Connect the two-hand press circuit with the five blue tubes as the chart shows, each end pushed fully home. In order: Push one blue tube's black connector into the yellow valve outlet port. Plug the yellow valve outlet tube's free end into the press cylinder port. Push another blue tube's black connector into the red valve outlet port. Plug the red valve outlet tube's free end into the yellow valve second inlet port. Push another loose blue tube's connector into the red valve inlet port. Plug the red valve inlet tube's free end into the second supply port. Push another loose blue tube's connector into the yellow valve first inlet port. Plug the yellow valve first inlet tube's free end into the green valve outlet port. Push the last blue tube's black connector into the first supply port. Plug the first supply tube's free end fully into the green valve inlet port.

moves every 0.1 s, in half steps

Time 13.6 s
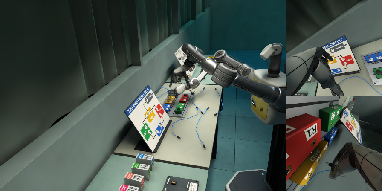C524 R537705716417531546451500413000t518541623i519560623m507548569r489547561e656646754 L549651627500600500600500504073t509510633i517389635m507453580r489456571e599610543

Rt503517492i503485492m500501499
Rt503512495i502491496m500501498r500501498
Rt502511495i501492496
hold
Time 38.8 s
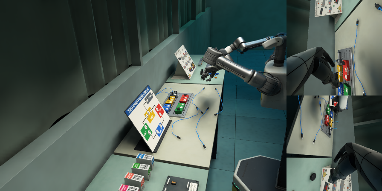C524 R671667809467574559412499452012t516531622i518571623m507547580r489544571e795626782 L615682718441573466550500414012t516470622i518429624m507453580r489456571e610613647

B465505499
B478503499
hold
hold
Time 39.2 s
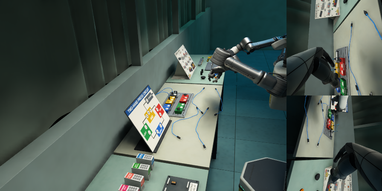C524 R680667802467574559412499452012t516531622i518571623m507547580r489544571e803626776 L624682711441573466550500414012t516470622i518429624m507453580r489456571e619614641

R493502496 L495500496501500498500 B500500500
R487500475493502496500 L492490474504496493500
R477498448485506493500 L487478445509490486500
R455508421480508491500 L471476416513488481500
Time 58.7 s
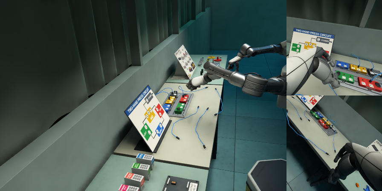C524 R690690779500600501400500502013t516530623i518571624m507547580r489543571e803646785 L576668651488576564598500518012t516470622i518429624m507453580r489456571e638627542

R509502505
hold
hold
R503498499
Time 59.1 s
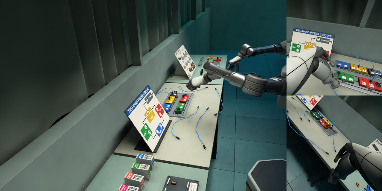C524 R690690779499600500400499502013t516530623i518571624m507547580r489543571e804646784 L576668651488576563598500518012t516470622i518429624m507453580r489456571e638627542

L504498501
L506498508503500497500
L514500528510500491500
L525504557521502482500
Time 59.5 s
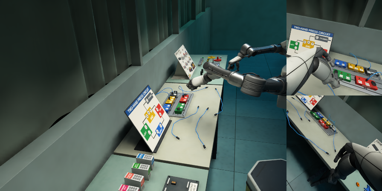C524 R690690779499600500400499502013t516530623i518571624m507547580r489543571e804646784 L578669656492573567598494518012t516470622i518429624m507453580r489456571e636627544

L538504587531504470500
L550500610542504457500
L562492629548504444500e451506566
L574484643554500434500e446508579
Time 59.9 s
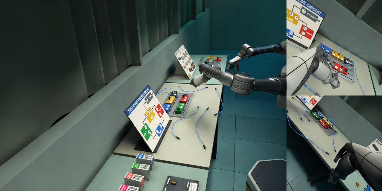C524 R690690779500600500400500502013t516530623i518571624m507547580r489543571e804646784 L590667683516546587589455508012t516470622i518429624m507453580r489456571e627629554

L579474655556494422500e443510595
L579470660557490407500e443516607
L573464660556486396500e447522619
L565466659550478388500e453526628
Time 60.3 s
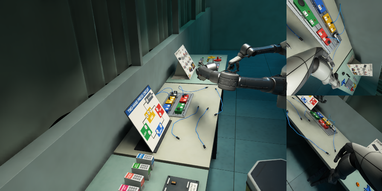C524 R690690779500600500400500502013t516530623i518571624m507547580r489543571e804646784 L606659718520492598537408485012t516470622i518429624m507453580r489456571e615632577

L551474654542472381500e462528637
L542488651535468377500e473532643
L531506646527464376500e485532645
L528530636520462378500
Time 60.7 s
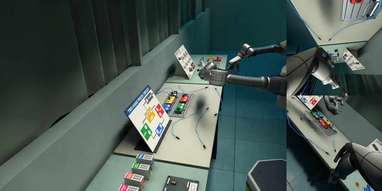C524 R690690779500600500400500502013t516530623i518571624m507547580r489543571e804646784 L613657752474471592457418462012t516470622i518429624m507453580r489456571e609637607

L524552624514458384500
L526572610507454392500
L530584592502454401500
L536590575500454413500e534534613
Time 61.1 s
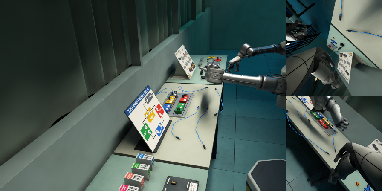C524 R690690779500600500400500502013t516530623i518571624m507547580r489543571e804645784 L616675775434505575428469438012t516470622i518429624m507453580r489456571e613644636

L535590558498456425500e538524599
L536582544498460438500e539522585
L534572530496466450500e535526571
L529560520496472463500e531518557
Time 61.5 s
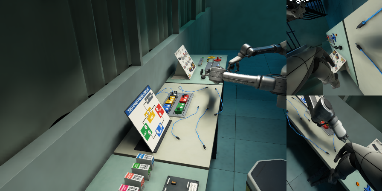C524 R690690779499600500400499502013t516530623i518571624m507547580r489543571e804646784 L624694783425539554440497420012t516470622i518429624m507453580r489456571e620649654

L523544512498478474500e526510542
L515526505499486485500e515510524
L508508501498494493500
hold
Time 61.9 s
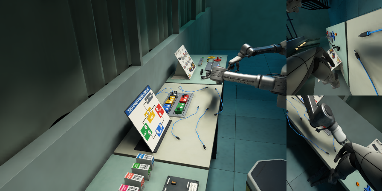C524 R690690779499600500400499502013t516530623i518571624m507547580r489543571e804645784 L626700785425547547448501415012t516470622i518429624m507453580r489456571e624650660

L501498496
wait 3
L499498496
L497496495
L497496495
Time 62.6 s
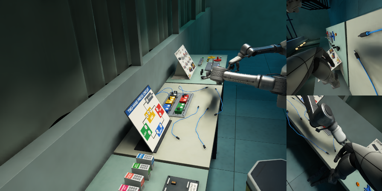C524 R690690779499600500400499502013t516530623i518571624m507547580r489543571e804645784 L626700784425547547448501415012t516470622i518429624m507453580r489456571e624650660

hold
hold
L501502498497494491500
L501504498492486480500
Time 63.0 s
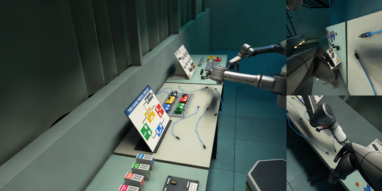C524 R690690779499600500400499502013t516530623i518571624m507547580r489543571e804645784 L626701784426552543451502413012t516470622i518429624m507453580r489456571e624650660

L500506500486476472500
L499510502484470465500
L497510503484468459500
L495510503486466455500
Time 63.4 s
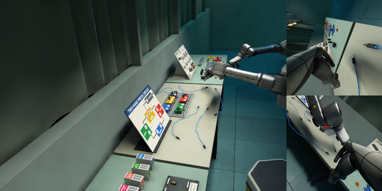C524 R691690779499600500400499502013t516530623i518571624m507547580r489543571e804645784 L626705785437575520472502404012t516470622i518429624m507453580r489456571e629644666

L496510501490466454500e528484529
L496512499492466455500e523498525
L496512501496466456500e517512518
L494514500498468455500
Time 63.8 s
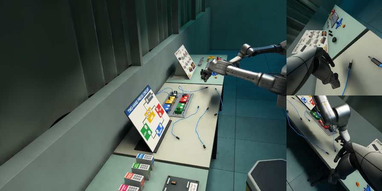C524 R690690779499600500400499502013t516530623i518571624m507547580r489543571e804646784 L626709785464593503498503400012t516470622i518429624m507453580r489456571e634642671

L492514497501468454500
L493516496505466455500
L493518496508466456500
L493516496510466457500
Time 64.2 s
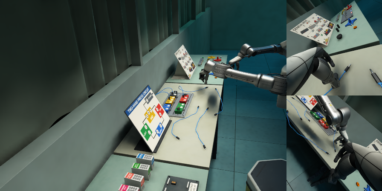C524 R690690779499600500400499502013t516530623i518571624m507547580r489543571e804646784 L625713785497600502525502403012t516470622i518429624m507453580r489456571e633648671

L494518494512468458500
L494518494516470459500e482534484
L494514494515474467500
L496510492512480477500
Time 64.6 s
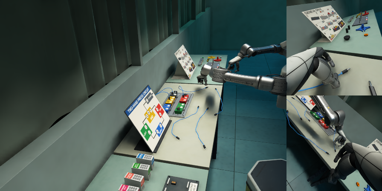C524 R690690779499600500400499502013t516530623i518571624m507547580r489543571e804646784 L625717785523596514545502411012t516470622i518429624m507453580r489456571e628654666

L500504494506490487500
hold
hold
hold
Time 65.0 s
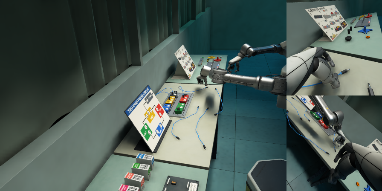C524 R690690779499600500400499502013t516530623i518571624m507547580r489543571e804646784 L625717784526595517548502412012t516470622i518429624m507453580r489456571e627656665

L509510503
L518522508
L525532513
L525536513
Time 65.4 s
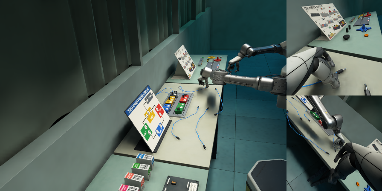C524 R690690779499600500400499502013t516530623i518571624m507547580r489543571e804646784 L629723787526595516548502412012t516470622i518429624m507453580r489456571e629659667

L518532508
L508524501
L503516497
L501508496
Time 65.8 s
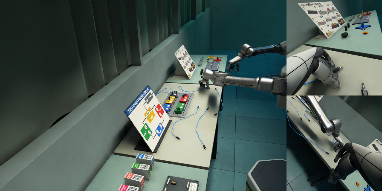C524 R690690779499600500400499502013t516530623i518571624m507547580r489543571e804646784 L631728788526595517548502412012t516469622i518429623m507453580r489456571e631663669

L501504496500502500500
Lt500500501
hold
Li500501500
Lt500496501i500504501
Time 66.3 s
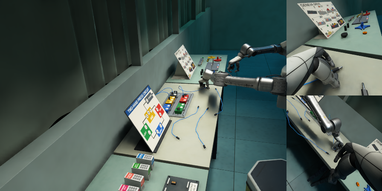C524 R690690779499600500400499502013t516530623i518571624m507547580r489543571e804646784 L631728788526595516547502412012t516469622i518430623m507453580r489456571e631663669

hold
L501506496t500496500i500505500
L501506496t501496500i501505500
Lt501496500i501505500
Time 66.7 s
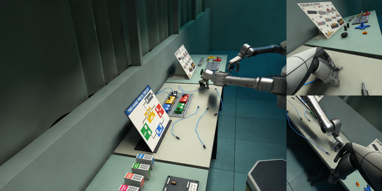C524 R690690779499600500400499502013t516530623i518571624m507547580r489543571e804646784 L631728788526595516547502412003t517464622i519436623m507453580r489456571e631664669

Li500504501
Lt500501500i499500500
Lt500497499i500504498m500500499r500500499
Lt500496499m500500497r500500498
hold
Lm500500498r500500498
hold
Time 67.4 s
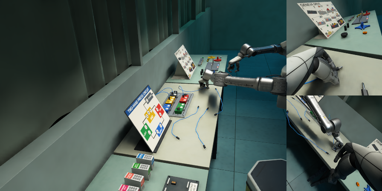C524 R690690779499600500400499502013t516530623i518571624m507547580r489543571e804646784 L631728788526595516547502412001t518462621i519438623m507452577r489456568e631664669

hold
L501500496
L501494496
L499484496
L496470492499500502500t500496499m500500499
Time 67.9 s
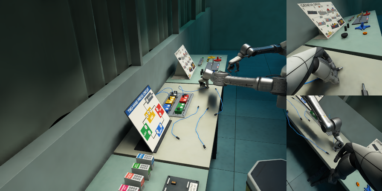C524 R690690779499600500400499502013t516530623i518571624m507547580r489543571e804646784 L631727788526595516547502412000t518461621i519439622m507453577r489456568e631663669

L485446487497502509500t500497499m500500498r500500499e498458499
L473426478492506516500t500496499i501504499m500500497r500499498
L460416468487512525500t500495499r500499497
L446414459482516534500t500494498i501505498m500500497
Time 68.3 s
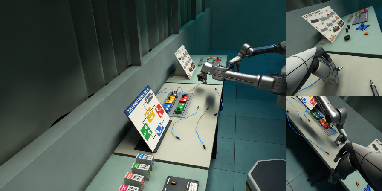C524 R690690779499600500400499502013t516530623i518571624m507547580r489543571e804645784 L623711783512599508541502409000t518461622i520440623m507452574r489455565e629651667

L434420451482518540500t500493497i501507497r500499498
L428430444483518543500t500492497e492440478
L421442440485518544500t500491497i501508496e489446471
L417452438485518544500t500490497i501509496
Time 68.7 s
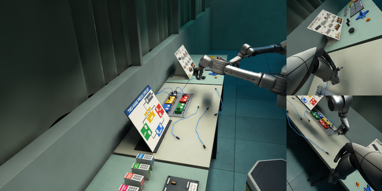C524 R690690779499600500400499502013t516530623i518571624m507547580r489543571e804645784 L605696771480598497527503404000t518460622i519440623m507452572r489455564e626637660

L414464435488518542500t501490496i502510495
L410472434490518543500t500490496m500500498r500500499
L409480431492516544500t500491497i501509496m500499497r500500498e475488449
L410490430492516544500t500491497i501509496r500499497e474494445
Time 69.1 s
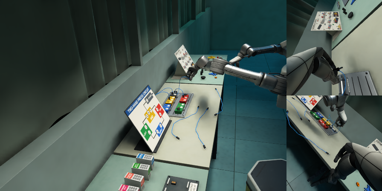C524 R690690779499600500400499502013t516530623i518571624m507547580r489543571e804646784 L586691758452587494515502401000t518460622i519440623m507452570r489454563e620632648

L410498430494518542500t500491496m500499498e470510439
L408508429496518543500t500490496e467528436
L407518431497518546500t500489495i502509495e467542434
L409528431501520549500t500487495i502512494e466564432
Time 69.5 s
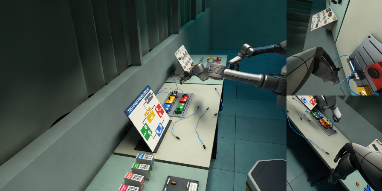C524 R690690779499600500400499502013t516530623i518571624m507547580r489543571e804645784 L562692742422562501499501400000t518461622i519440623m507451568r489454561e613636633

L414538435503520547500t501485493i503514492e469584430
L421546440504518546500t501483492i503515491e475600437
L433550448504516539500t501482492i503516490e482600446
L447550457503512528500t501481492i501517490
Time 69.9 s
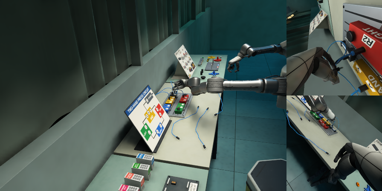C524 R690690779499600500400499502013t516530623i518571624m507547580r489543571e804646784 L546701730407535513486500401000t518460622i521440623m507451568r489454561e608654618

L463540471503506516500t502481491i502517489
L479526482t501480491i502518489
L492512493t502479490i503519488
Lt502479490
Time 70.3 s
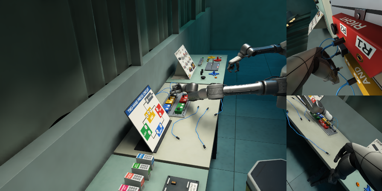C524 R690690779499600500400499502013t516530623i518571624m507547580r489543571e804646784 L541706728406531515484500401000t518460622i519440623m507451568r489454561e607664615

L503498499t502479490
Lt502479490r500500499
Lt502479490
Lt502479490
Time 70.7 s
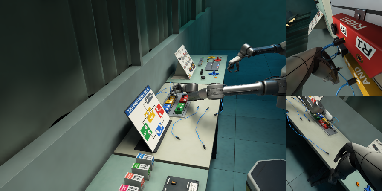C524 R690690779499600500400499502013t516530623i518571624m507547580r489543571e804646784 L541706727406531515484500401000t518460622i519441623m507451568r489454560e608664614

L503498499t502479490
Lt502479490
Lt502479490
Lt502479490
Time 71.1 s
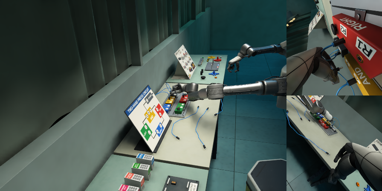C524 R690690779499600500400499502013t516530623i518571624m507547580r489543571e804646784 L541706728406531515484500401000t518460622i519441623m507451568r489454560e607664615

Lt502479490
Lt502479490
Lt502479490
Lt502479490
Lt502479490
Lt502479490
Lt502479490
Lt502479490
Lt502479490
Lt502479490
Lt502479490
Lt502479490
L501502498499500497500t501479490
L500508500499500496500t501479490
L498512499500500494500t501479490
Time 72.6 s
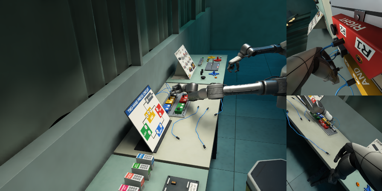C524 R690690779499600500400499502013t516530623i518571624m507547580r489543571e804646784 L541707728407533515484500401000t518460622i519441623m507451568r489454560e608664615

L499514497499500491500t501479490
L501514498t501479490i504519489
L503512499t501479490i504518489m500500499
L503512499t501485493i503513493
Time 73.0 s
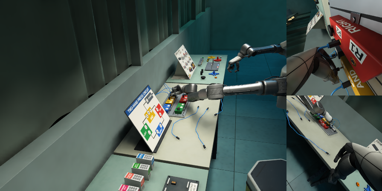C524 R690690779499600500400499502013t516530623i518571624m507547580r489543571e804646784 L541710728408537515484500401000t518460622i519440623m507451568r489454560e608665616

L501510496t500487494i502511494
L503510499t500485493i501513493
L503510497t501482492i501516491
L503508499t501480490i504517489
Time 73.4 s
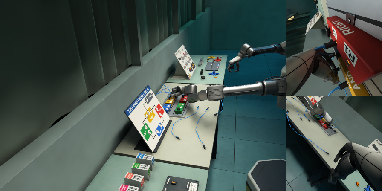C524 R690690779499600500400499502013t516530623i518571624m507547580r489543571e804646784 L541712727408537515484500401000t518460622i519440623m507451567r489454560e608666616

Lt501479490i504519489
Lt501479490
Lt501479490
Lt501479490
Lt501479490
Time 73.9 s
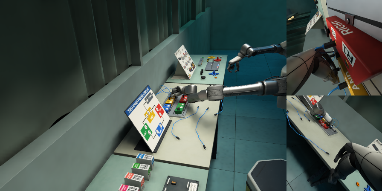C524 R690690779499600500400499502013t516530623i518571624m507547580r489543571e804646784 L541713728408537515484500401000t518460622i519441623m507451567r489454560e608667616

L503504499t501479490
L503508499t501479490
L503512499t501479490
L503518499t501479490
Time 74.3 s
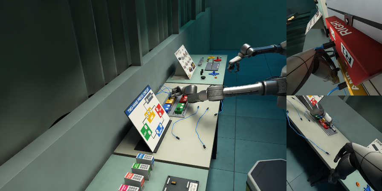C524 R691690779499600500400499502013t516530623i518571624m507547580r489543571e804646784 L541713728408537515484501401000t518460622i519441623m507451567r489454560e608667616

L503524499t501479490
L502526501t501479490i504518489
L502522501t502479491i504519488
Lt502479491
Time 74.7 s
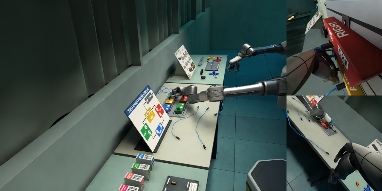C524 R691690779499600500400499502013t516530623i518571624m507547580r489543571e804646784 L541714727408537515485501401000t518461622i519441623m507451567r489454560e608669616

Lt502479491
Lt502479491
Lt502479490
R491500489498504499500 Lt501489496i502510495
R481500468496510501500 L503516499t500500501i500501500
R467502442494516500500 L501510498t500501500i500499500
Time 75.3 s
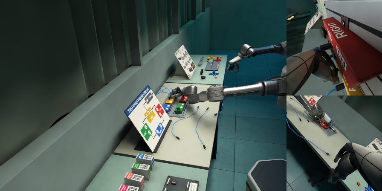C524 R689690776499600498400499506013t516530623i518571624m507547580r489543571e802647785 L541715728409538515484500401000t518461622i519441623m507451567r489454560e608669616

R454506417492520499500 L501498498
R447510400491522501500 L501492498t500501500i500498500
R445514393493522502500 L501490496t500501500
R446514391492520504500e398530504 L504490495t499504500i499494500m500500501r500500501
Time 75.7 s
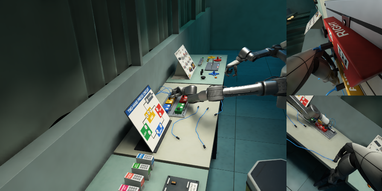C524 R677693756498600493402500522013t516530623i518571624m507547580r489543571e786652787 L541714727409538515484500401002t517463622i519439623m507451567r489454560e608668616

R445516393492518504500e393526498 Lt499506500i499492500m500501506r500502505
R447518394493516502500e385534491 L508492496t500504500i499493500r500503507
R446520396495514503500e382536481 L511490497t500501500i500497500m499500506r500502507
R446520396494514504500 L520484496t500499500i500500501m499500506r500501506e498486499
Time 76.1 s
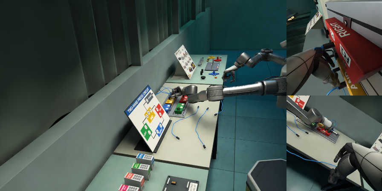C524 R665697733495599489406499534013t516530623i518571624m507547580r489543571e761658785 L542713727408537515484500401010t517468622i518431623m507452574r489456567e608667615

R446522396494516504500 L529478495m500501506
R448522396494516504500 L542466493t500502500i500499500m500500502
R448522396495514503500 L550458489m500500502r500500501
R448522396495514503500 L547450478499496496500
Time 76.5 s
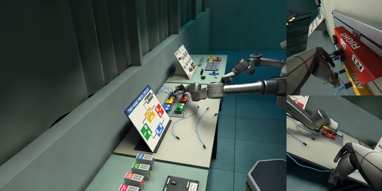C524 R652702709492599485411499545013t516530623i518571624m507547580r489543571e735665775 L550707725408537515484501401011t516469622i518430624m507453579r489457571e607660611

R448524398494516504500e400526428 L534450461498488487500i499499500
R448526398494516506500e408524423 L519454437497482478500
R450526397494516506500 L503460410498476470500
R450526397494518504500 L492466392498474468500
